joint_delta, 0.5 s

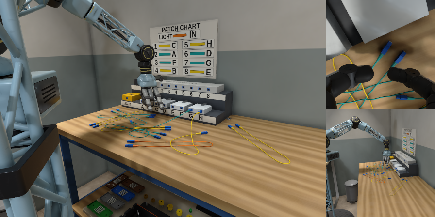R joints 2 66 -48 87 57 54 98, 693 -400 58, -1 0 -100, -98 -21 1, 21, tips 0 -23 158, 30 125 157, 0 21 160, -30 123 159. Torso joints 595. Base. Camera -366 -271 347, 94 -19 -28, -21 -98 -4

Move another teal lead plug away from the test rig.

R502516507492500495505501t500500499i500500500m500500500r500502498
